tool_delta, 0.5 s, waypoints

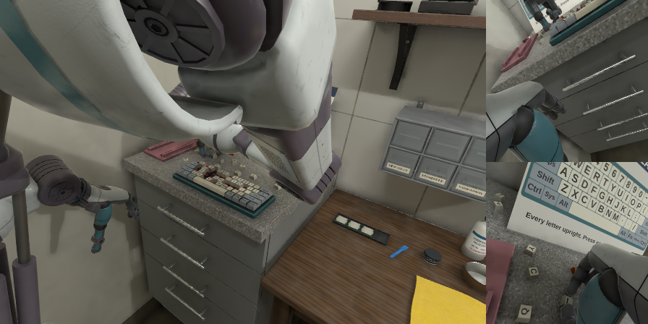R -71 459 898, 0 100 0, 88 0 47, 5, tips 24 40 133, 27 77 135, 9 54 93. L -314 550 603, -1 100 2, -36 2 -93, 119, tips 22 14 152, 30 -130 154, 6 -130 154. Base. Camera 1332, 3 47 88, 100 -7 0

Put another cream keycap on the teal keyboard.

R499500504500500500499t500500500i500497500m500500498 L500500500t500500500m500500500 B500500500
